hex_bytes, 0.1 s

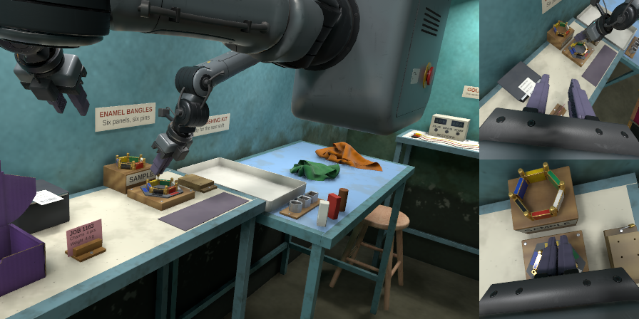R -194 364 1093, -44 85 30, 57 0 82, 7. L -303 148 772, 5 68 73, 100 0 -8, 34. Base. Camera 436, 3 28 96, 100 -9 0

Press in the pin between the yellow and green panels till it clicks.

7DB803826800800800FFF800800800800800800A3F800800800
